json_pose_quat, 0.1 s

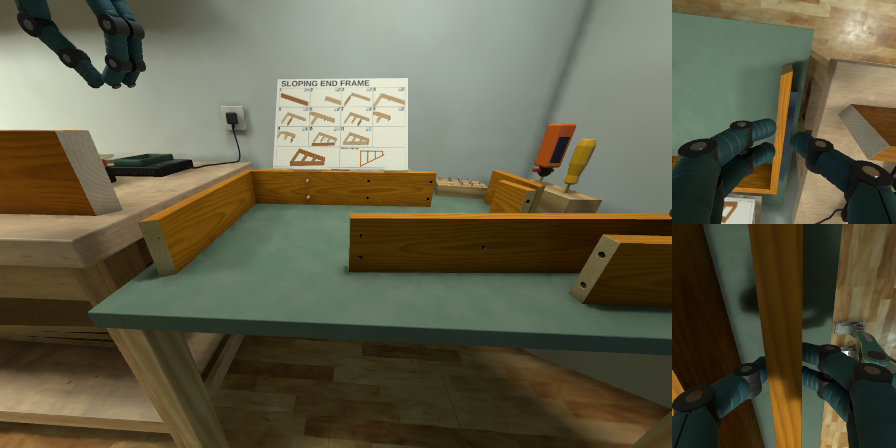R 439 -477 78, 1 14 -99, -100 5 0, 15, tips 0 -16 145, 12 17 146, -12 17 146. L 513 272 286, 18 1 -98, 0 100 1, 13, tips 0 15 146, 12 -15 146, -12 -15 147. Base. Head 0 25. Camera 199 0 235, 91 0 -42, 0 -100 0
{"right": {"position": [0.439, -0.477, 0.078], "rotation": [0.052, -0.686, 0.724, 0.046], "gripper": 0.015, "thumb": [0.000, -0.016, 0.145], "index": [0.012, 0.017, 0.146], "middle": [-0.012, 0.017, 0.146]}, "left": {"position": [0.513, 0.272, 0.286], "rotation": [0.089, 0.000, 0.996, 0.003], "gripper": 0.013, "thumb": [0.000, 0.015, 0.146], "index": [0.012, -0.015, 0.146], "middle": [-0.012, -0.015, 0.147]}, "base": [0.000, 0.000, 0.000], "head": [0.000, 0.435]}

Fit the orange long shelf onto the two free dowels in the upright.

{"right": {"position": [0.439, -0.477, 0.082], "rotation": [0.053, -0.686, 0.724, 0.046], "gripper": 0.000, "thumb": [0.000, 0.016, 0.125], "index": [0.012, -0.011, 0.133], "middle": [-0.012, -0.010, 0.133]}, "left": {"position": [0.512, 0.273, 0.287], "thumb": [0.000, 0.016, 0.145], "index": [0.012, -0.014, 0.146], "middle": [-0.012, -0.014, 0.146]}}
